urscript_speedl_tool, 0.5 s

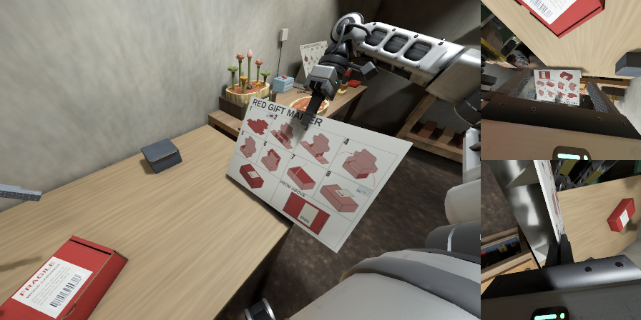R 181 217 394, -33 87 -38, -62 -50 -61, 3. L -388 262 128, 70 67 24, -33 0 94, 110. Base. Head -24 42. Camera 490, 0 67 74, 100 0 0

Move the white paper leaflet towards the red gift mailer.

speedl(in_tool([-0.052, 0.108, 0.047, 0.00, 0.34, -0.56]), a=5) # right
rq_move(255) # right
speedl(in_tool([0.000, 0.000, 0.000, 0.00, 0.00, 0.00]), a=5) # left
rq_move(0) # left
set_base([0.000, 0.000, 0.000])
set_head([0.00, 0.00])
